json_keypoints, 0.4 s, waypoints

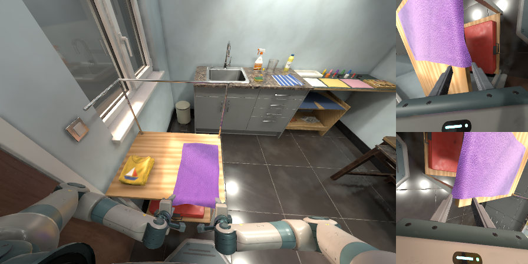R 357 -81 853, 60 0 -80, 80 0 60, 55. L 357 159 853, 60 0 -80, -80 0 -60, 55. Base. Head 4 45. Camera 134 7 1628, 70 5 -71, 7 -100 0
{"right": {"points": [285.3, -81.0, 949.0, 327.2, -80.9, 830.5, 387.0, -80.9, 875.1]}, "left": {"points": [284.5, 159.2, 948.4, 327.3, 159.6, 830.3, 386.8, 159.3, 875.4]}, "base": [0.0, 0.0, 0.000], "head": [0.071, 0.785]}

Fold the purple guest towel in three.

{"right": {"points": [245.2, -80.2, 912.3, 314.4, -80.5, 806.7, 363.5, -80.6, 868.2]}, "left": {"points": [244.2, 159.4, 910.9, 314.6, 159.7, 806.0, 363.0, 159.4, 868.1]}, "base": [-0.1, -0.1, 0.000], "head": [0.071, 0.787]}
